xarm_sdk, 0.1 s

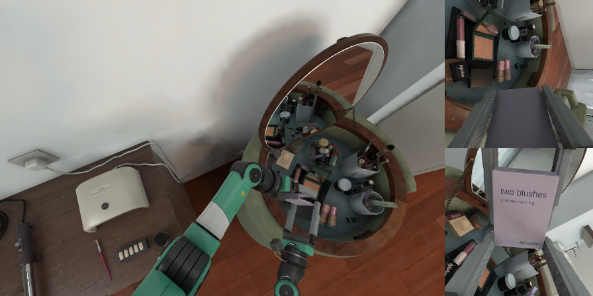R 314 -260 232, 92 -38 -13, -14 -61 78, 63. L 349 -248 248, -10 -78 -61, -14 -60 79, 63. Base. Head 0 69. Camera 256 0 874, 36 0 -93, 0 -100 0
right.set_servo_cartesian([314.0, -260.0, 232.2, 99.2, -37.8, 61.9])
right.set_gripper_position(670)
left.set_servo_cartesian([349.4, -247.8, 247.9, 127.9, -2.9, -9.4])
left.set_gripper_position(668)
base.move(0.0, 0.0, 0.0)
head.move(0.0, 68.7)

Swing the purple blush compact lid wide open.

right.set_servo_cartesian([310.0, -258.0, 233.1, 99.1, -37.8, 61.9])
right.set_gripper_position(655)
left.set_servo_cartesian([349.5, -247.6, 247.8, 128.0, -3.0, -9.4])
left.set_gripper_position(563)
base.move(-0.1, 0.0, 0.0)
